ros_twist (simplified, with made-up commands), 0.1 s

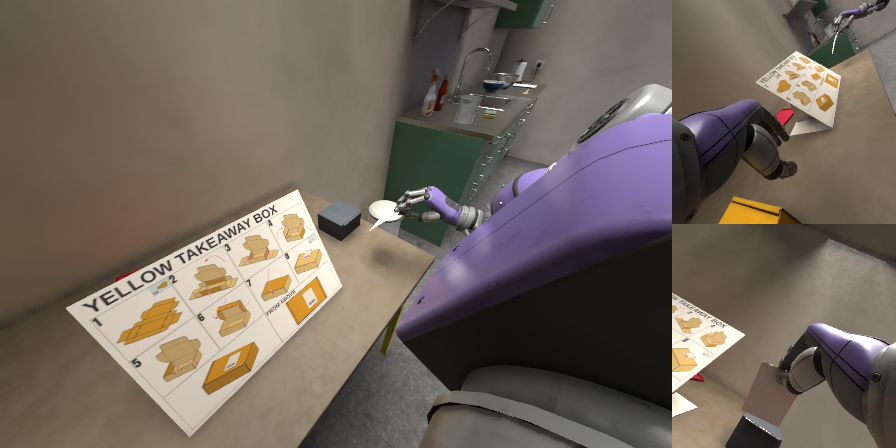R 334 -531 981, 84 27 -47, 45 14 88, 0, tips 15 43 122, 20 52 125, 4 51 125, -12 43 120. L 360 261 936, 22 -30 -93, -53 76 -37, 35, tips 15 -22 125, 21 -72 125, 4 -72 125, -12 -72 121. Base. Head -48 40. Camera 141 -63 1332, 51 -57 -64, -74 -67 0

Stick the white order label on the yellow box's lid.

right_twist: {linear: {x: 0.000, y: 0.000, z: 0.000}, angular: {x: 0.00, y: 0.00, z: 0.00}}
right_gripper: {position: 0.000}
right_thumb: {thumb_x: 0.000, thumb_y: 0.000, thumb_z: 0.000}
right_index: {index_x: 0.000, index_y: 0.000, index_z: 0.000}
right_middle: {middle_x: 0.000, middle_y: 0.009, middle_z: 0.005}
right_ring: {ring_x: 0.000, ring_y: 0.000, ring_z: 0.000}
left_twist: {linear: {x: 0.000, y: 0.000, z: 0.000}, angular: {x: 0.00, y: 0.00, z: 0.00}}
left_gripper: {position: 0.034}
left_thumb: {thumb_x: 0.000, thumb_y: 0.000, thumb_z: 0.000}
left_index: {index_x: 0.000, index_y: 0.000, index_z: 0.000}
left_middle: {middle_x: 0.000, middle_y: 0.000, middle_z: 0.000}
left_ring: {ring_x: 0.000, ring_y: 0.000, ring_z: 0.000}
cmd_vel: {linear: {x: -0.002, y: 0.004}, angular: {z: 0.00}}
head: {pan: 0.00, tilt: 0.00}
